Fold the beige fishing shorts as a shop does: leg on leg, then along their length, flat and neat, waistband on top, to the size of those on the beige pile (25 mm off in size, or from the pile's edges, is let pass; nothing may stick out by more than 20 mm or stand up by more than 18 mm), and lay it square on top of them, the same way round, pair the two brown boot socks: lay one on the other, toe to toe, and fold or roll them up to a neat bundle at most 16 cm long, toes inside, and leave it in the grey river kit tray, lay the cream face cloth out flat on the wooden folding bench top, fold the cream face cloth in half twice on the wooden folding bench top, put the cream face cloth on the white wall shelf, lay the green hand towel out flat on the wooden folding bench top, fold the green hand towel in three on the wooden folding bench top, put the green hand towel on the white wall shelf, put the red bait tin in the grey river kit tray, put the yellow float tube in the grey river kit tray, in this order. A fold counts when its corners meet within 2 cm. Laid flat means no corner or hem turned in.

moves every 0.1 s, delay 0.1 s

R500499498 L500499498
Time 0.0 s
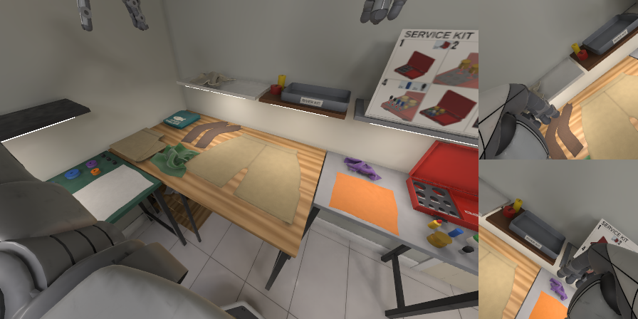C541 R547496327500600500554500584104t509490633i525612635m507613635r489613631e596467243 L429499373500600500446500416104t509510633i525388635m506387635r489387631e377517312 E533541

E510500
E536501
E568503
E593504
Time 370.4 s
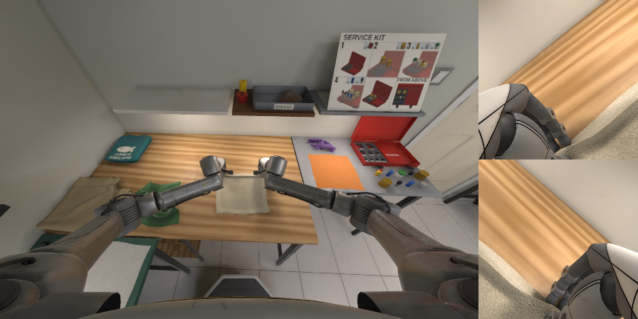C548 R532678383499600501489499599006t517540635i525561636m506561636r489558632e599613297 L476678383500600500491500400006t516463634i525441636m506440635r489441631e409617298 E500548

R501503495t501506500i500494500m500494500r500494500 L499502495t501497500i500506499m500505500r500505500
Rt501507500i500493500m500498499 Lt501494500i500506498m500506499r500505500
Rt500502499i499493499 Lm500506499r500504500
Rt502521493i497487495m499490496 Lt501490497i498506498m500504498
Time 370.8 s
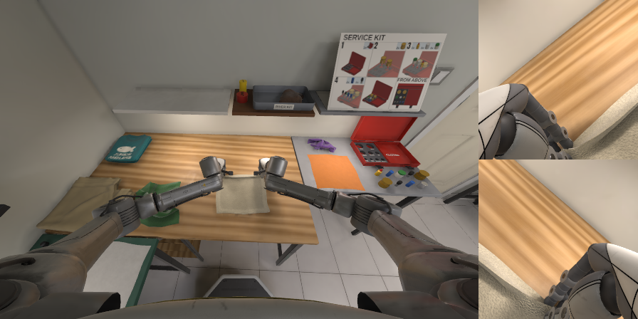C548 R532677383499600501489499599002t517541636i526559637m507559637r489552632e600614297 L476678382500600500491500400001t516462635i526444636m507444636r489447631e408618297 E500548

Rt505537483i494478490m499485494 Lt503473489i495517493m499509495
R501504498t507548473i493472486m499482492 Lt506459478i492525488m499514492
Rt507547473 Lt506455475i491526487m499515492
Rt507546473 Lt506456475i489523488
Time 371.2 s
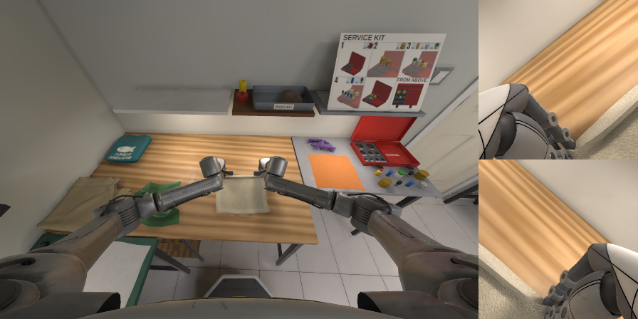C548 R532678383499600501489499599000t517543635i526558637m506556636r489551632e600614297 L476678382500600500491500400000t517459634i528447635m509445636r489448631e408618298 E500548

Rt507546473 Lt506456475i491525487m497515492
Rt507546473 Lt506456475i491525486
Rt507546473 Lt506456475
Rt507546473 Lt506456475i491526486
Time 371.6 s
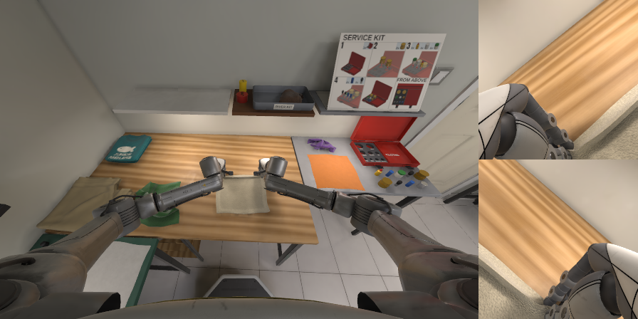C548 R532678383499600501489499599000t517543635i526558637m506556636r489551632e600614297 L476678382500600500491500400000t517458634i527446636m507447635r489448631e408618298 E500548

Rt507546473 Lt506456475
R501502498t507546473 L498501499t506456475m498514493
R501500497t507546473 L498498498501499500500t506456475
R501496496501500500500t507546473 L498494496502499500500t506456475m498514492
R501491495503500500500t507546473i492471485 L499490495502499500500t506456475
R501487494503500500500t507546473 L499486494503499500500t506456475e495498499
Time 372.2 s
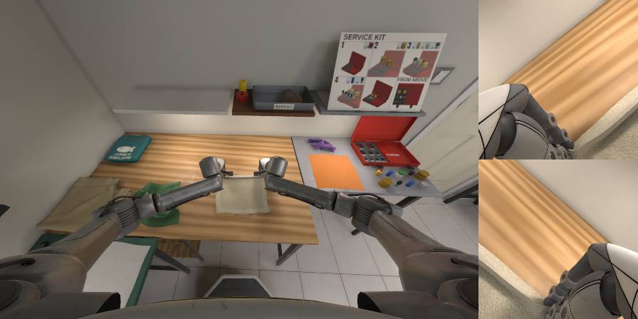C548 R532677381499600501488499599000t517543635i526558637m506555636r489551632e600614296 L476677381501600501492501400000t517458634i527446636m506447636r489448631e407618296 E500548

R501486494503499500500t507546473 L499486493503498500500t506456475e495498499
R500487494503499500500t507546473 L500487494503498500500t506456475
R501488495503500500500t507546473 L500487495503499500500t506456475
R501489496503500500500t507546473 L500489495503499500500t506456475
